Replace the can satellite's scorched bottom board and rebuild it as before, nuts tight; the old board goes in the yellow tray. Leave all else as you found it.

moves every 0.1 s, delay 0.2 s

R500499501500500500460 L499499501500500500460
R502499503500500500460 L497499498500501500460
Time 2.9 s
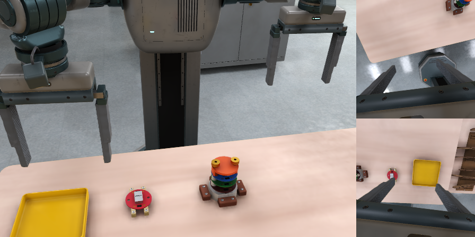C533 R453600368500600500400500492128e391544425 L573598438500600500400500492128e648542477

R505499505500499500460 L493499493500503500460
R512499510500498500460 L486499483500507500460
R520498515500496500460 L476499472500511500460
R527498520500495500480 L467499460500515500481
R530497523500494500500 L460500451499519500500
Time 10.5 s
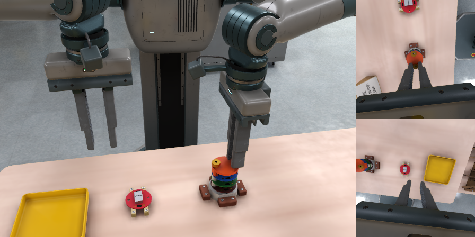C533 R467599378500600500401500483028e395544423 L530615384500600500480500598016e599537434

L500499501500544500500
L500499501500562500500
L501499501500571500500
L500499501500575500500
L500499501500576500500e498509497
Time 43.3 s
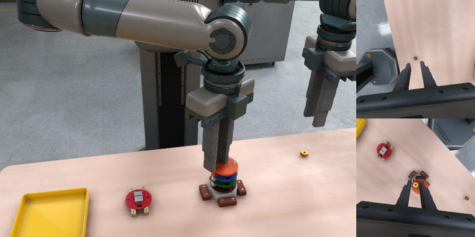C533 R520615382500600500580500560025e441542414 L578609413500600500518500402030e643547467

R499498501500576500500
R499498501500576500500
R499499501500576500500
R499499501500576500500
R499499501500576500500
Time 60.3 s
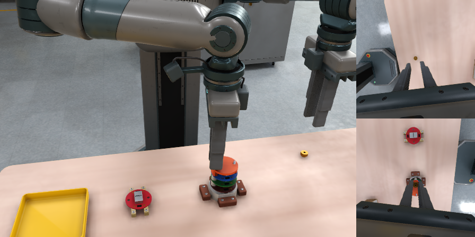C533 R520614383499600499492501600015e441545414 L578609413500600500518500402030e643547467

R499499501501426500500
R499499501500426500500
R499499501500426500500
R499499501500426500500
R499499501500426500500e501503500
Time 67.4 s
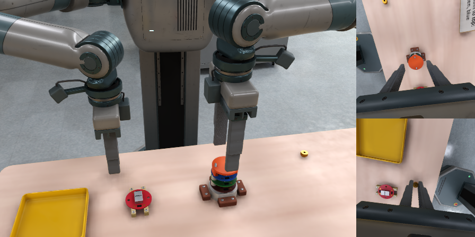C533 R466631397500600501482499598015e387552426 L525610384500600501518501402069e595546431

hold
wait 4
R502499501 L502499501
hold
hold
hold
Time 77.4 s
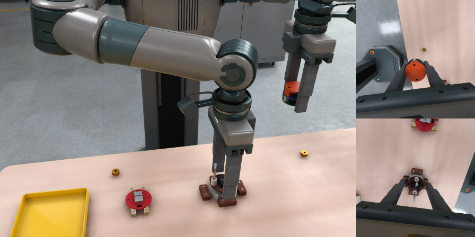C533 R525629384499600501482499598068e446554414 L568604423500600501518501402052e641546465

R499499501499500500460
R499499501500500500460
R499499501500500500490
R499499501500500500490
R499499501500500500490
hold
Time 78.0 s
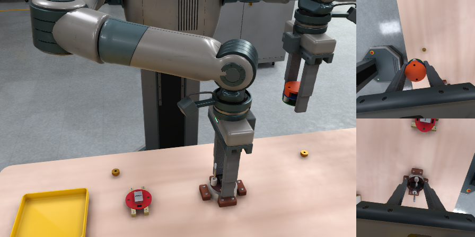C533 R525629384499600500482500598051e446554414 L568604423500600501518501402052e641546465

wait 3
R499493501
R499486501
R499475501e502485501
R499466501e501480502 L499499501
R499458501e501475503
R499454501
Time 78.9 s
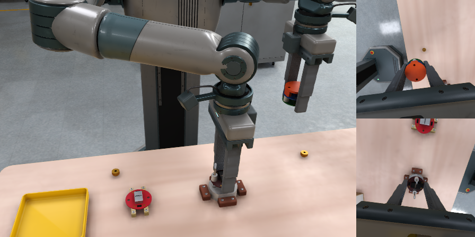C533 R525625384499600500482500598051e446552414 L568604423500600501518501402052e641546465

R496453501
R492455500
R480464497
R467476494
R451487490
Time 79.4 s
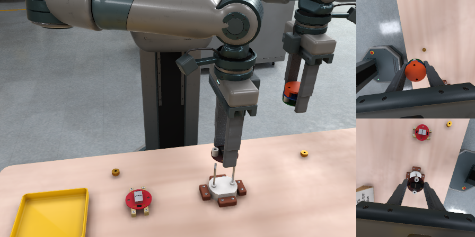C533 R524608383499600500482500598051e445541415 L568604423500600501518501402052e641546465

R439494488
R431497486
R427498485
R426499485
R425499485
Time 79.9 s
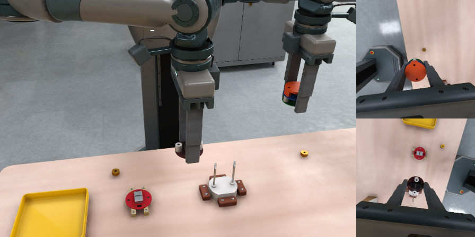C533 R504604379500600500482500598051e429539415 L568604423500600501518501402052e641546465

R425499485
R425499485
R426499485e450503516
R427501485e453503517
R429506486
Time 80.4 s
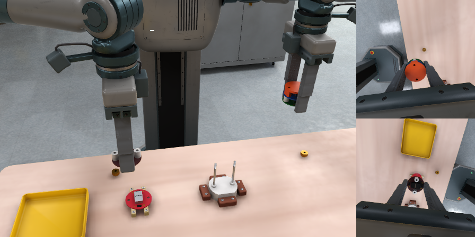C533 R475604373500600500482500598051e406540419 L568604423500600501518501402052e641546465

R434515487
R444530489
R457543492
R472550495
R485551498
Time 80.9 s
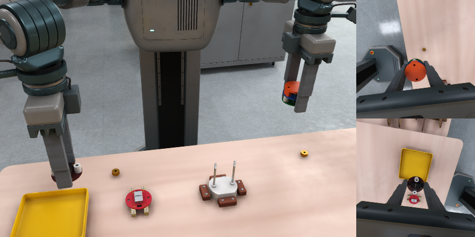C533 R450609367500600500482499598051e389543426 L568604423500600501518500402052e641546465

R493542499
R498531501
R499518501
hold
hold
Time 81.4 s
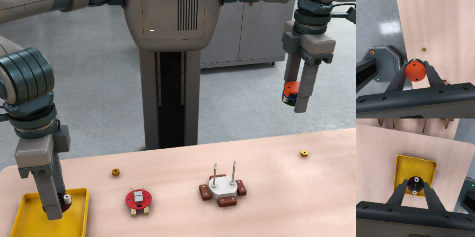C533 R445626366499600500482499598051e385553427 L568604423500600501518501402052e641546465

hold
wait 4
R501499501
hold
hold
hold
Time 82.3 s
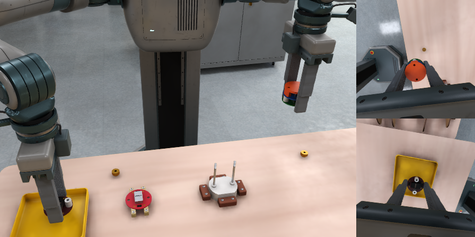C533 R445628366499600500482500598051e385554427 L568604423500600501518501402052e641546465

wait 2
R500501501
R500503501
R500505501
R499506501
R499506501
R499506501
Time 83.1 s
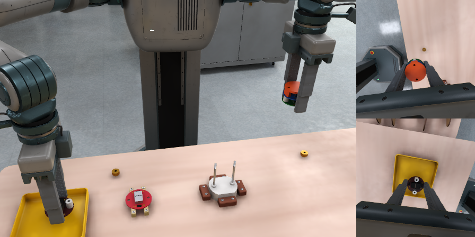C533 R445629366499600500482500598051e385555427 L568604423500600501518501402052e641546465

R500506501
R500506501
R500506501
R500506501
R500506501
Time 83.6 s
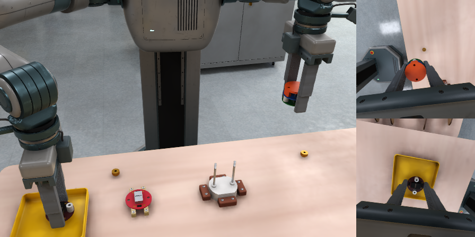C533 R445632366499600500482500598051e385556427 L568604423500600501518501402052e641546465

R500506501
R500506501
R500504501
R500499501
hold
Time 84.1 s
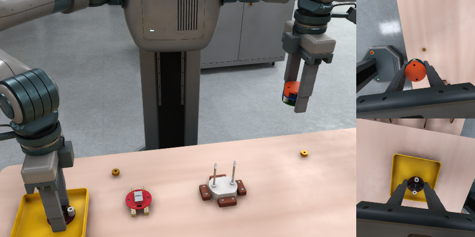C533 R445634366499600500482500598051e385557426 L568604423500600501518501402052e641546465

hold
hold
hold
hold
R499499501500500500510
R499499501500500500506
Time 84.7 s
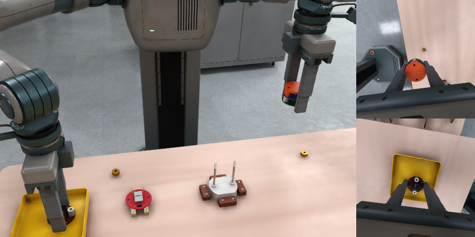C533 R445634366499600500482500598051e385557426 L568604423500600501518501402052e641546465

hold
hold
R500498501
R500492501
R500483501
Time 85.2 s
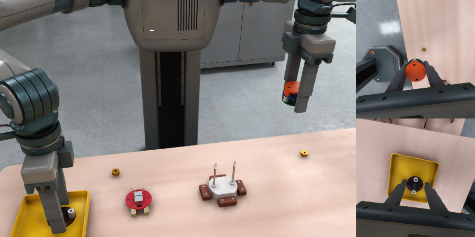C533 R445634366499600500482500598057e385557426 L568604423500600501518501402052e641546465

R501467501
R503453502500503500500
R510450504500510500500
R520455507500520500500
R534470511500534500500
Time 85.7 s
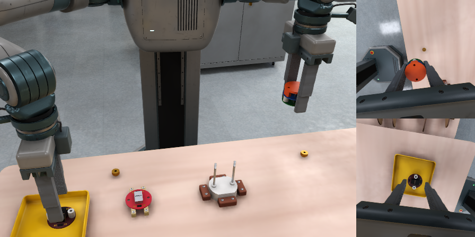C533 R445624366499600500484500599057e385554427 L568604423500600501518501402052e641546465

R546483513500546500500
R554492516500556500500e533490486
R559497517500560500500
R559500517500561500500
R557504516500558500500
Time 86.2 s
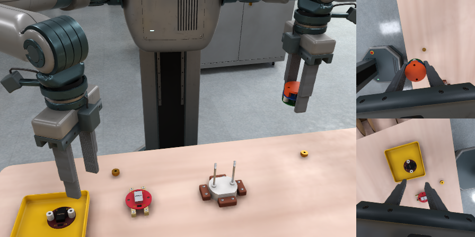C533 R460615370499600500535500594057e392547424 L568604423500600501518501402052e641546465

R547514514500549499500
R536525511500538499500
R522530508500524499500
R512528505500513500500
R504519503
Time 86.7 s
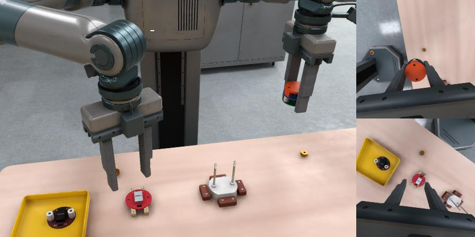C533 R479619375500600501586500551057e405546419 L568604423500600501518501402052e641546465

R501510502499502500500
hold
hold
hold
hold
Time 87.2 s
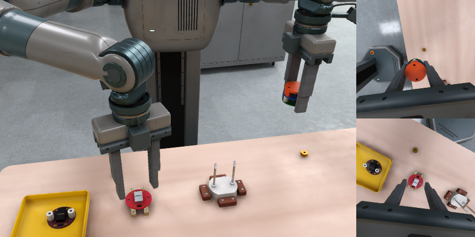C533 R482626376500600500590500544057e408550418 L568604423500600501518501402052e641546465

hold
R499504500500500500510
R500509500
R500514500
R500515500
R499514501
R499512501
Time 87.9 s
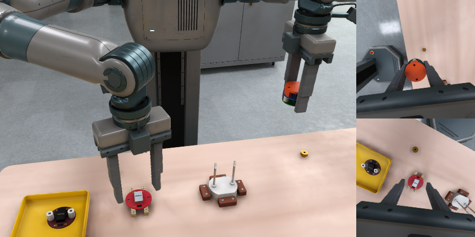C533 R482628376500600500590500544067e408552417 L568604423500600501518501402052e641546465

hold
R500504501
hold
hold
hold
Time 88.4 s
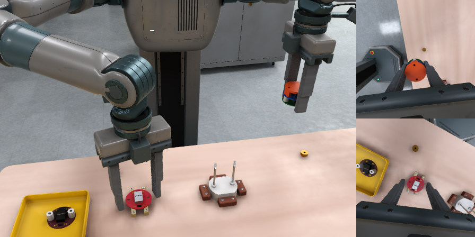C533 R482633376500600500590500544067e408554417 L568604423500600501518501402052e641546465

R499499501500500500460
R499499501500500500460
R499499501500500500460
R499499501500500500490
R499499501500500500490
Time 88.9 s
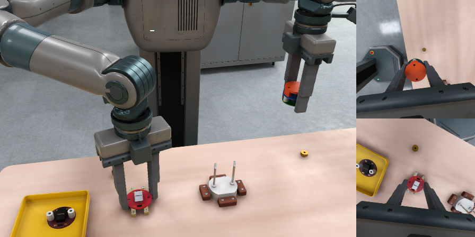C533 R482633376500600500590500544052e408555417 L568604423500600501518501402052e641546465

R499499501500500500490
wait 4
R499492501
R500484501
R502467501
R506454503
R516445507
R528444511e524467498
R544454516
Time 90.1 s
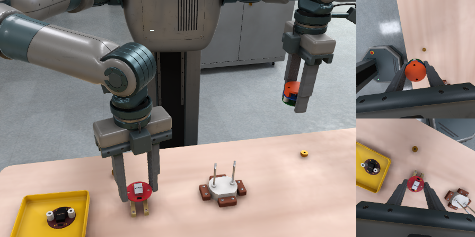C533 R482625376500600500590500544052e408551417 L568604423500600501518501402052e641546465

R557466520
R565481522
R568490523
R567496523
R562498522
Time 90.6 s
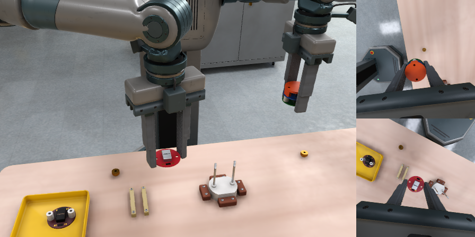C533 R499609381499600501590500544052e421540416 L568604423500600501518501402052e641546465

R550499518
R535499514
R520499509
hold
R503499502500500499500
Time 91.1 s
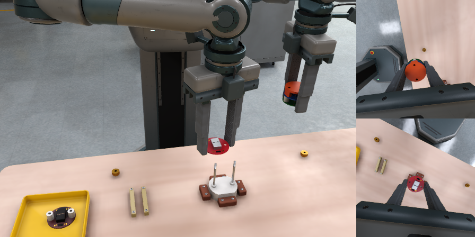C533 R521608388499600501590501544052e441540415 L568604423500600501518501402052e641546465

R500499501
hold
hold
hold
hold
R498499501
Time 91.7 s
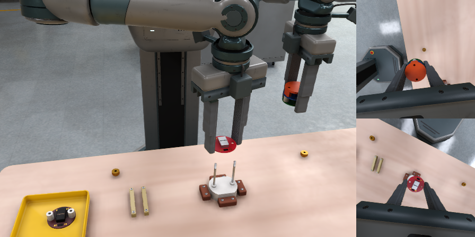C533 R524608389500600501590500544052e443540415 L568604423500600501518501402052e641546465

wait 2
R499502498
R500505495
R501509490
R502512487
R501512487
R501511489
hold
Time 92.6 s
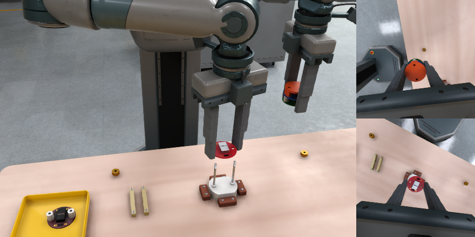C533 R524611387500600501590500544052e444541415 L568604423500600501518501402052e641546465

hold
R499500499499500500500
hold
hold
hold
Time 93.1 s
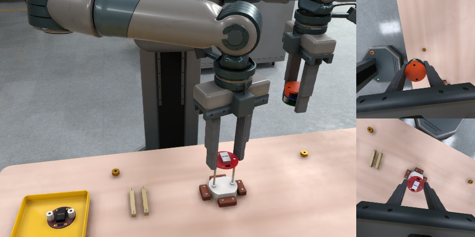C533 R525614383500600500590500544052e445544415 L568604423500600501518501402052e641546465

R499500501
R500501501
R500502501
R500503501
R499504501
R499504501
R499503501
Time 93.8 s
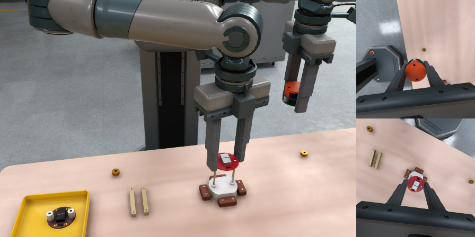C533 R525615383500600500590500544052e446544414 L568604423500600501518501402052e641546465

hold
hold
hold
R499505501
R499511501
R499519501
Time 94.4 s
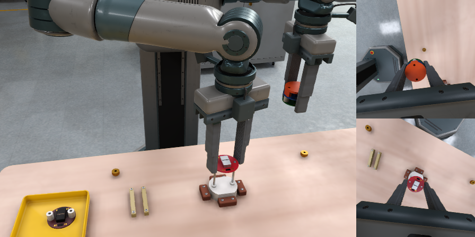C533 R525616383500600500590500544052e446545414 L568604423500600501518501402052e641546465

R499524501
R498527501
R499526501
R499521501
R499515501
